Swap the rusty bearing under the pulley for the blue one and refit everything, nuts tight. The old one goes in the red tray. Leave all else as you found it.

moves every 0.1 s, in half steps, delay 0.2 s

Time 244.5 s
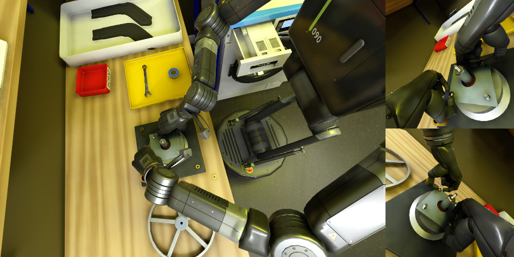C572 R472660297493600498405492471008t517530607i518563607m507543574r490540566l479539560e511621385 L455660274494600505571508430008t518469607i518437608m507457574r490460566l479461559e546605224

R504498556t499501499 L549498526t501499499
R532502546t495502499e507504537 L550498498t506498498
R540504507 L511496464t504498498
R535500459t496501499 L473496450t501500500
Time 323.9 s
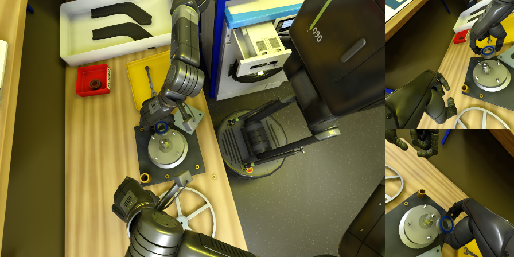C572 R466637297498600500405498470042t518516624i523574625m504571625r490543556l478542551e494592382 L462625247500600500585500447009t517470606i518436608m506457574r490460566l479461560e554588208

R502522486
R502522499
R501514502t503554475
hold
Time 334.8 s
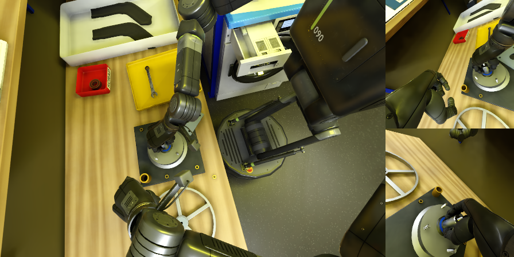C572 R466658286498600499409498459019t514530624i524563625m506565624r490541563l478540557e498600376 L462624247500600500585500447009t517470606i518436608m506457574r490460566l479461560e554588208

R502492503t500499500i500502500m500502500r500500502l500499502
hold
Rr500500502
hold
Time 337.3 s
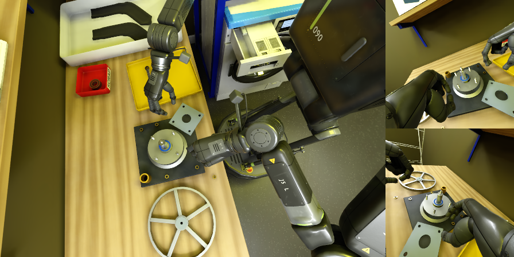C572 R470645320524593474437494422036t515521624i524572626m506572625r490541566l478539559e506592422 L499639282475595518590515542000t518462607i519444608m506456574r490460566l478461560e571618217

R504502519495490496500 L507526567512462506500
R505500506 L506526565512462506500e483546597
L506526562511464504500e485536594
R503498498500500500500 L504524556509466506500e491528586
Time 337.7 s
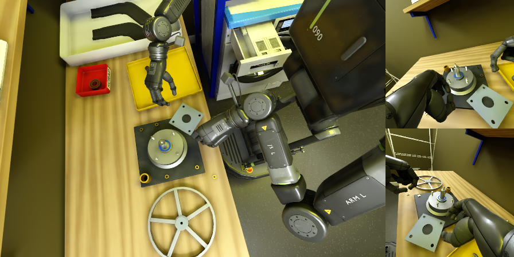C572 R471647329532590469447490416036t515521624i524572626m506572625r490541566l478539559e510594427 L499644296467593519575514565000t518462607i519444608m506456574r490460566l479461560e566630236

L505518546508474504500
L504512532505480504500
L505506516
L502500506501496502500
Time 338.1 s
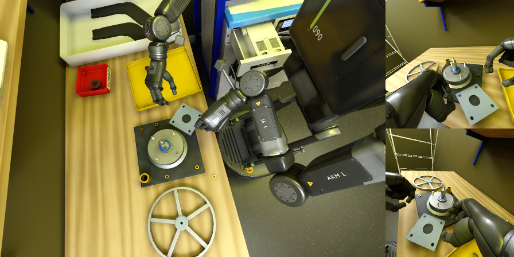C572 R471647329532590469447490416036t515521624i524572626m506572625r490541566l478539559e510594427 L499649308460590516557511581000t518462607i519444608m506456574r490460566l479461560e564636253

hold
hold
hold
hold
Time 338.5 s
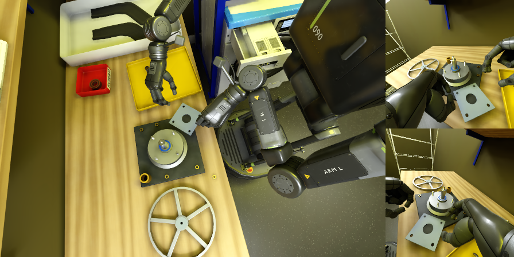C572 R471647329532590469447490416036t515521624i524572626m506572625r490541566l478539559e510594427 L499650310458589515553510584000t518462607i519444608m506456574r490460566l479461560e564637257

hold
R502498496 L502500496
L501502494
hold
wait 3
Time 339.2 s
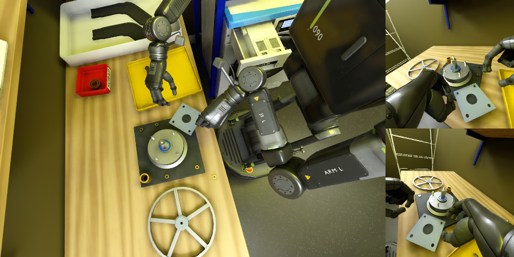C572 R471647328532590469447490416036t515521624i524572626m506572625r490541566l478539559e510594427 L499650310458589515553510584000t518462607i519444608m506456574r490460566l479461560e564637257

Rt500496501i499506501m500495498
Rt500485502i497517502m499480485
Rt500475500i494527499m499475469
Rt500473498i494525497m500479457
Rt500481497i494515497m501491470
Ri497506498
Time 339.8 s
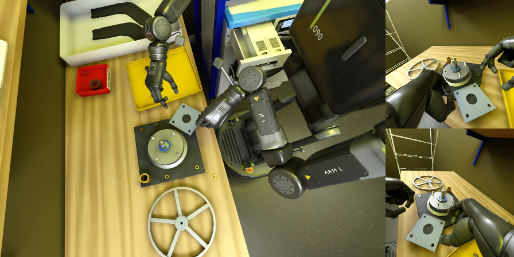C572 R471647328532590469447490416050t515507626i521590627m505552608r490541566l478539559e510594427 L499650310458589515553510584000t518462607i519444608m506456574r490460566l479461560e564637257

Rm501500495
Rm500500496
hold
hold
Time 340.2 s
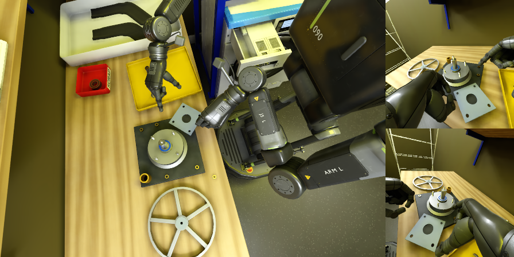C572 R471647328532590469447490416071t515488623i516605624m506543578r490541566l478539559e510594427 L499650310458589515553510584000t518462607i519444608m506456574r490460566l479461560e564637257

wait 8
R502500499i499497501
R502508499t500505502i499489502 L502508499
R502518496t500505501 L502520499
R502524496t500505501 L503528498
R503526498t500505501i500496500 L503528498
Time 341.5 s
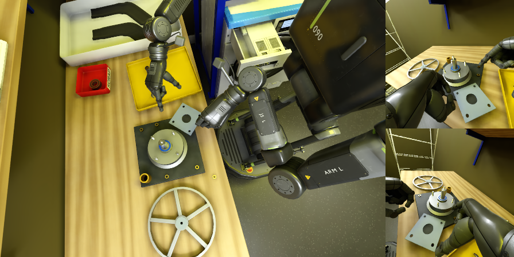C572 R471647328532590469447490416069t515489623i515601625m506543574r490541566l478539559e510594427 L499651310458589515553510584000t518462607i519444608m506456574r490460566l479461560e564637257

R502524499 L502528499
R502524499t500503500i500497500 L502528499e505502496
R502526499i500497498 L502528499
R502526499i500497497 L503528498
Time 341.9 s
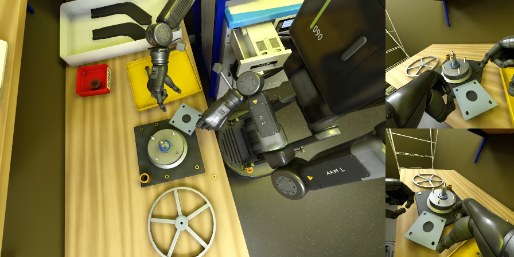C572 R471653328532590469447490416058t515495625i515592626m506543574r490541566l478539559e511597426 L499657310458589515553510584000t518462607i519444608m506456574r490460566l479461560e567638256

R502524499t500502499i500495492 L503528498
R502524499t500504500i500496492 L502528499
R502526499t500505500i500496492e500508493 L502526499
R500524497t500505499i500496492 L502520499
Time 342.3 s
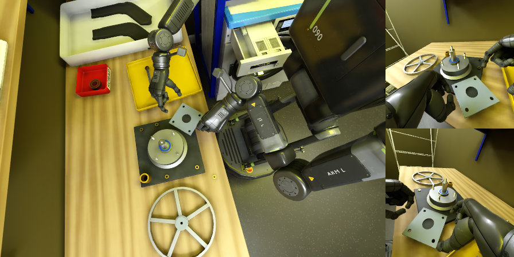C572 R471657328532590469447490416054t515497625i515588623m506543574r490541566l478539559e511599425 L499662310458589515553510584000t518462607i519444608m506456574r490460566l479461560e569639255

R502526499t500504497i501495493 L502514499
R502526499t500505493i501495494
R502524499t500505492i501495497
R500518497t500505491i501496499
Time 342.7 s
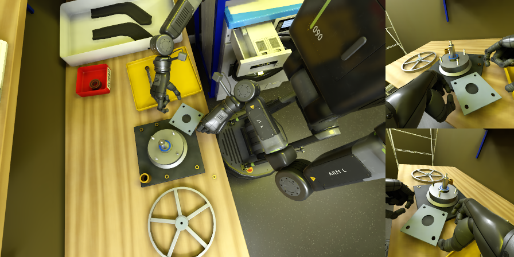C572 R471664328532590469447490416043t515504623i515580610m506543574r490541566l478539559e511602423 L499668310458589515553510584000t518462607i519444608m506456574r490460566l479461560e570640255

R503512498t500505492i501495500
R502506499t500505493i500495500
Rt500505494i500495500
Rt501504496i501495500
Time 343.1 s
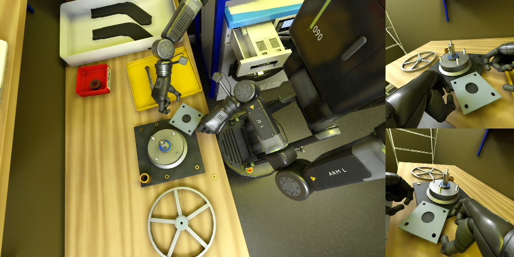C572 R471668328532590469447490416032t515511612i517574608m506543574r490541566l478539559e512604422 L499668310458589515553510584000t518462607i519444608m506456574r490460566l479461560e570640255

Rt501505498i501495500
Rt501505499i501495500
Rt501505500i500495500
Rt500504500i500495500
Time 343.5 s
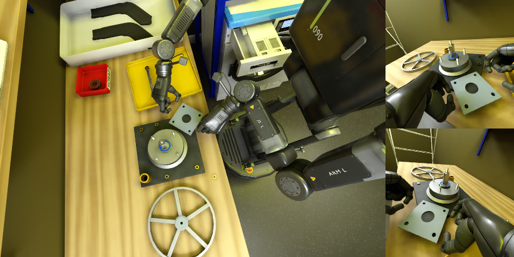C572 R471668328532590469447490416024t516517607i517568608m506543574r490541566l478539559e512604422 L499668310458589515553510584000t518462607i519444608m506456574r490460566l479461560e570640255

Rt500505500i500495500
Rt501505500i501495500
Rt501505500i501495500
Rt501505500
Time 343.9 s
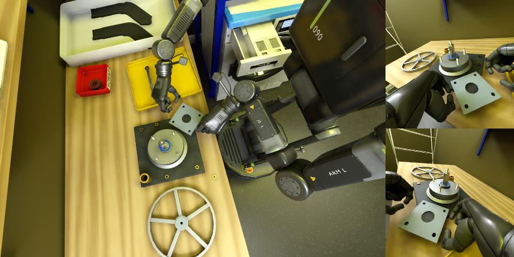C572 R471668328532590469447490416014t516524606i518562608m506543574r490541566l478539559e512604422 L499668310458589515553510584000t518462607i519444608m506456574r490460566l479461560e570640255

Rt500505500
Rt500505500
Rt500505500
Rt500505500
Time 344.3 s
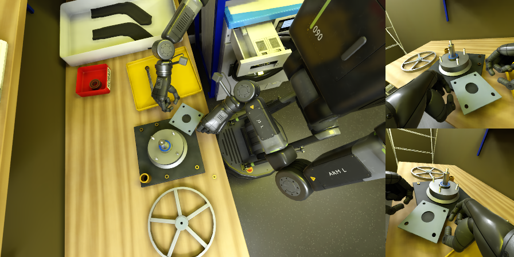C572 R471668328532590469447490416005t517530607i519557608m506543574r490541566l478539559e512604422 L499668310458589515553510584000t518462607i519444608m506456574r490460566l479461560e570640255

Rt500504500
Rt500500499i500498499 L500500497
R502508496t501506496i501492496m500500498r500500498l501501499 L500510497
R502520493500498500500t500502500i499500500m500501500r500499500l501500500 L498522497502498499500
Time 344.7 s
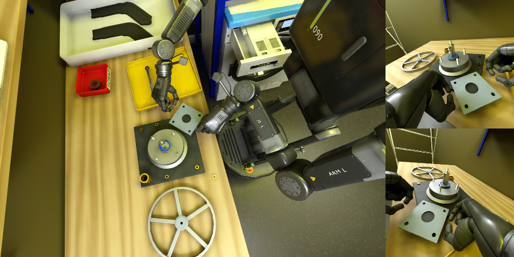C572 R471668328532590469447490416000t517535607i519557608m506543574r490541566l478539559e512604422 L499668310458589515553510584000t518462607i519444608m506456574r490460566l479461560e570640255

R501534492t501505498i501496498m500500499r500500499l500500499 L496532495e501500502
R500540490500498500500t499499502i499503502m500500501r500500501l500500501 L492536496500498500500
R504534489m500500501 L490532497
R509518488 L490520503
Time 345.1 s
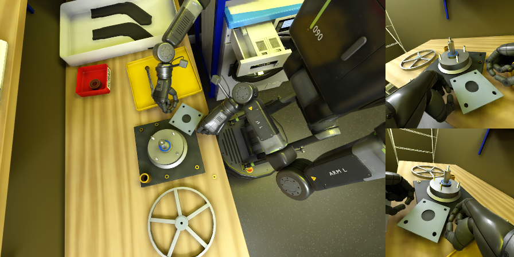C572 R471671328532590469448490415000t518539605i519554607m506543573r491540566l479539559e512606420 L499671310458590515552510585000t518462607i519444608m506456574r490460566l479461560e571640256

R513506490t500499500 L488506507
R517500490 L486500508
R514498492
hold
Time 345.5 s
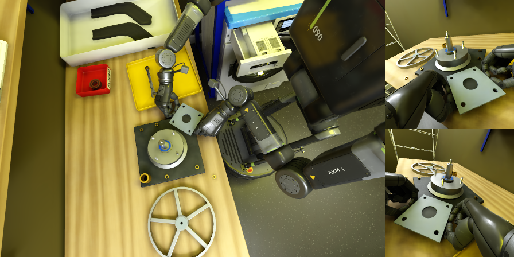C572 R472677326533590470448490415000t517538606i519556608m506543574r491540566l479539560e513609417 L497677310458590515552510585000t518462606i519444608m506456574r490460566l479461560e570640257

Lt501501500i500500501
Ri500501500
Rt501500501
Lt502501501i500499502
Rt502499501i500500501 L494498505
R513492490i500500501 L494490505t502500501
R513478490 L494476505
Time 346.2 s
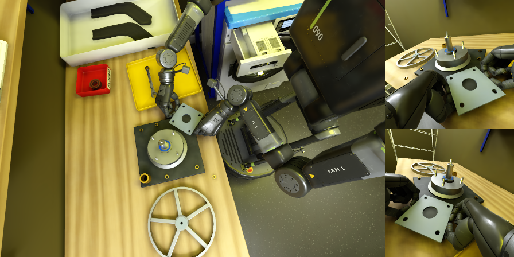C572 R472677326532590469447490415000t517539606i519556607m506543574r491540566l479539560e513609418 L496677310458590514551510585000t517462606i519444607m506456574r490460566l479461560e570640257

R513460490500500500500 L492456503
R514444492500504500500e489464523 L491438502501506502500e477490489
R518426494500508500500t502499501e489452533 L493422500501512502500e471484481
R519412496500510500500e492446536 L492408499501516502500t503501501e467482479
